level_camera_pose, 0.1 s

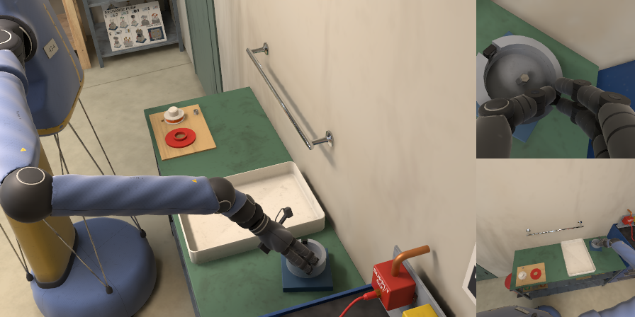R 103 1186 963, 64 76 -10, 43 -46 -78, 0, tips 0 -11 176, 15 8 177, -15 11 178. Base. Camera 1281, -5 64 77, 100 7 0
R526797491564576490543454422000t500500500i500500500m500500500 B500500500

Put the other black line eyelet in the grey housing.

R526797491564576490543454422005t500496500i500503500m500504500
